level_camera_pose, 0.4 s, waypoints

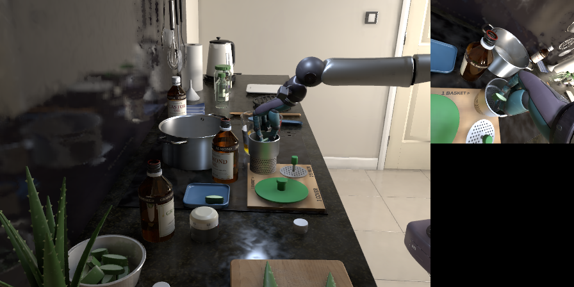R 141 421 1099, 0 100 0, -82 0 57, 2, tips 15 34 125, 16 58 126, 6 44 69, -10 41 61, -21 40 55. Base. Camera 520, 0 37 93, 100 0 0
R535605525500600500418500557002t500500500i500500500m500500500r500500500l500500500 B500500500

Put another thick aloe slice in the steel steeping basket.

R535605525500600500418500557013t500494500i499508499m500500502r500500502l500499503
